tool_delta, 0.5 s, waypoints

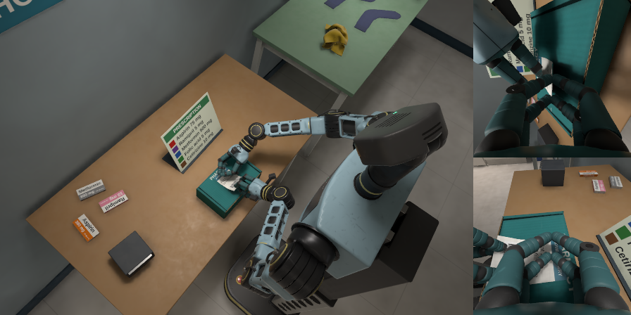R 76 1185 568, -58 57 -58, -70 0 71, 0, tips 18 -7 130, 19 6 130, -19 5 131, -19 -8 131. L 147 1183 520, -63 61 48, 48 79 -38, 0, tips 19 6 130, 19 -6 131, -19 -7 130, -19 5 130. Base. Camera 2105, 10 88 47, 99 -11 0

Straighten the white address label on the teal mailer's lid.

R492500505500500500500t500501499i500496498m500496499r500504498 L500500500499500500500t500493497i500515492m500515492r500487494 B500500500
